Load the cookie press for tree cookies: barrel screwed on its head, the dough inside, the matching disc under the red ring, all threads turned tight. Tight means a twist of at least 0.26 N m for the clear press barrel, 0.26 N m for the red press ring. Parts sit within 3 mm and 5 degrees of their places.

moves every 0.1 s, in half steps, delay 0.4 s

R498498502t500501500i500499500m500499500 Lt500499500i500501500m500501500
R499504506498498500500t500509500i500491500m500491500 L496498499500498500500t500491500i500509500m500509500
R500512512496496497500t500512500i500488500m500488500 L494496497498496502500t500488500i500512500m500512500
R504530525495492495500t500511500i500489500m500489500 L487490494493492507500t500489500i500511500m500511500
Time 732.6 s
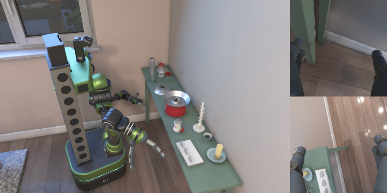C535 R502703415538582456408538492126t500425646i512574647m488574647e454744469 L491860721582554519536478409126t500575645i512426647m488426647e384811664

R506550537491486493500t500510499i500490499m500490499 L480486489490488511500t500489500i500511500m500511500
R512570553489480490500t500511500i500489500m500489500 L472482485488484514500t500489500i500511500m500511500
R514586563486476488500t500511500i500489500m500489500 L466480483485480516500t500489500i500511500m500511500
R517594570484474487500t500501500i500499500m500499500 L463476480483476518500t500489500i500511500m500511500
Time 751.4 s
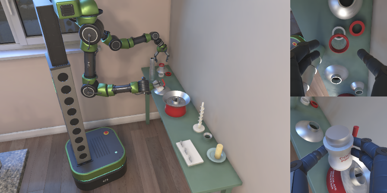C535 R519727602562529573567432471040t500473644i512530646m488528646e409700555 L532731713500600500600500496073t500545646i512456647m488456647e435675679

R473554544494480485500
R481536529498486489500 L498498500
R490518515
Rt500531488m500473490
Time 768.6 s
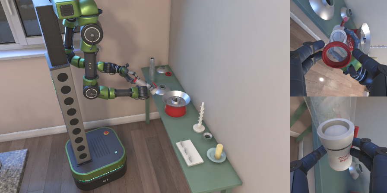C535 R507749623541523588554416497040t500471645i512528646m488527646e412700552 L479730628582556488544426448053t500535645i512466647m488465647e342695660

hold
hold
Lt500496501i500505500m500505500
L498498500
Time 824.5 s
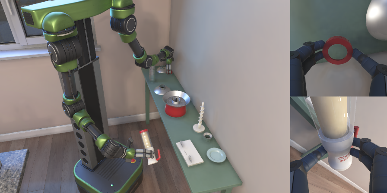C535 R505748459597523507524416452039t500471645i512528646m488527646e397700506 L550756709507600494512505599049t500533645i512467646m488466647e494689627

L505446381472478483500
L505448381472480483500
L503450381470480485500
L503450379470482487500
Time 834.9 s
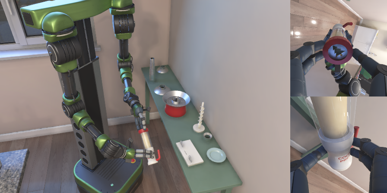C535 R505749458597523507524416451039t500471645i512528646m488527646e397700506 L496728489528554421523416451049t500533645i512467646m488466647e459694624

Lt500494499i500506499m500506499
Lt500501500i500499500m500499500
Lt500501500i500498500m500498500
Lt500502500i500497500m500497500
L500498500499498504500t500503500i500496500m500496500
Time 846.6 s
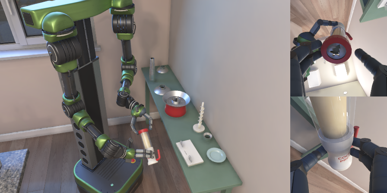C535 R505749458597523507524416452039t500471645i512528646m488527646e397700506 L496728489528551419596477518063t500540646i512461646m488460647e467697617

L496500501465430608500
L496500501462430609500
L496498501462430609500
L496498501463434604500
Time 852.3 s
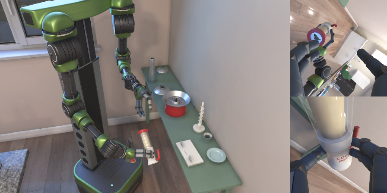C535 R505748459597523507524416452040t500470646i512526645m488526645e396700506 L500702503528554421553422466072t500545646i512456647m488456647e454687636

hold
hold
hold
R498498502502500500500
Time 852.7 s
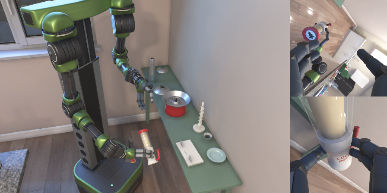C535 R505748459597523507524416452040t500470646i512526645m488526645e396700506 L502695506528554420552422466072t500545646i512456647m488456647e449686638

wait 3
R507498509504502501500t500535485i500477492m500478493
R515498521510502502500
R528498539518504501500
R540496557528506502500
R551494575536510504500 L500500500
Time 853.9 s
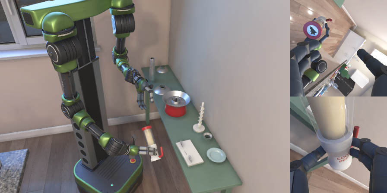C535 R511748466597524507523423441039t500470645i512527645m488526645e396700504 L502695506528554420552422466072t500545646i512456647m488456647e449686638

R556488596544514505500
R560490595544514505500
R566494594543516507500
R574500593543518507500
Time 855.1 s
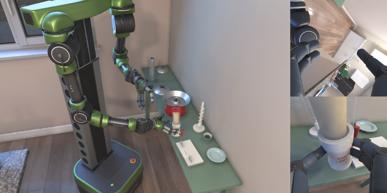C535 R548749515594533499503488401039t500471645i512528645m488527646e411701495 L502695506528554420552422466072t500545646i512456647m488456647e449686638

R518524511
R504518503
R500512500
R498506500
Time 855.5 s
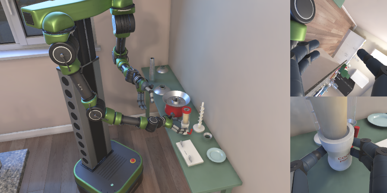C535 R562756524593536496496502400039t500471645i512528645m488527646e430699498 L503695506528554420552422466072t500545646i512456647m488456647e449686638

hold
R498500500
hold
hold
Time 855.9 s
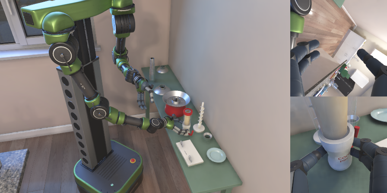C535 R563759525593536497495503400039t500471645i512528645m488527646e436697499 L503695506528554420552422466072t500545646i512456647m488456647e449686638

hold
Rt500518495i500487497m500487497
Rt500501500i500499500m500499500
Rt500499500i500501500m500501500
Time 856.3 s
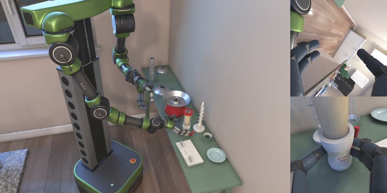C535 R563760525593536497495503400039t500471645i512528645m488527646e437697499 L503695506528554420552422466072t500545646i512456647m488456647e449686638

Rt500497500i500502500m500502500
Rt500497500i500503500m500503500
Rt500493500i500508500m500509500
R492498501t500490500i500510500m500511500
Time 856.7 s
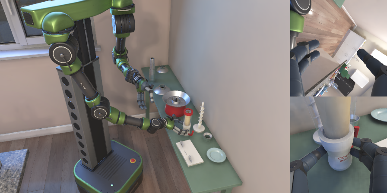C535 R563760525593536497495503400042t500470645i512529646m488528646e437697499 L503695506528554420552422466072t500545646i512456647m488456647e449686637

R484494501
R469488501
R459482502
R451480502i500501501
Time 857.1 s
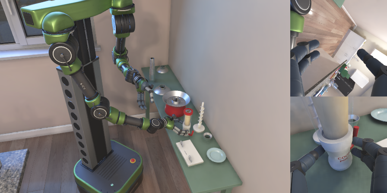C535 R563760525593536497495503400053t500464645i512534646m488534646e436697499 L502695506528554420552422466072t500545646i512456647m488456647e449686637

R447478502i500501501
R449474502
R453470503
R463460502
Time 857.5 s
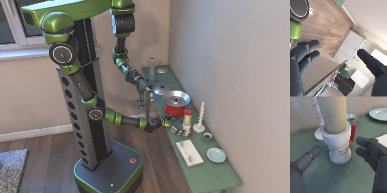C535 R558758525593536497495503400066t500458645i512540646m488541646e431698498 L503695506528554420552422466072t500545646i512456647m488456647e449686637

R473454502
R486456500
R492466501
R496480499
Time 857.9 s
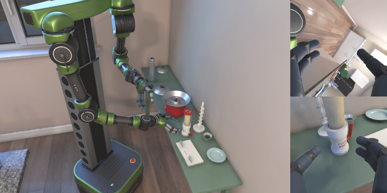C535 R550753525593536497495503400066t500458645i512541647m488541646e419701497 L502695506528554420552422466072t500545646i512456647m488456647e449686637

hold
hold
hold
hold
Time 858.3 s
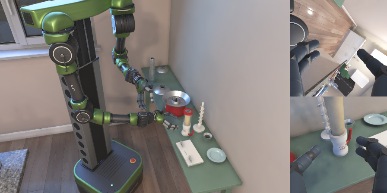C535 R547746525593536497495503400066t500458645i512541647m488541646e413701496 L502695506528554420552422466072t500545646i512456647m488456647e449686637

hold
hold
hold
hold
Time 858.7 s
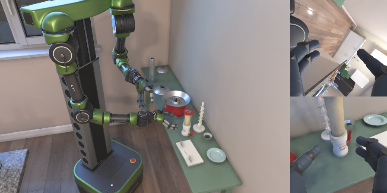C535 R547746525593536497495503400066t500458645i512541647m488541646e413701496 L502695506528554420552422466072t500545646i512456647m488456647e449686637

hold
hold
hold
hold
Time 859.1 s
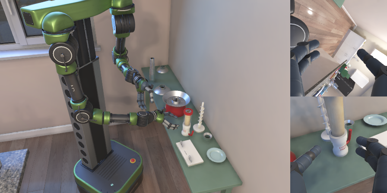C535 R547746525593536497495503400066t500458645i512541647m488541646e413701496 L502695506528554420552422466072t500545646i512456647m488456647e449686637

done
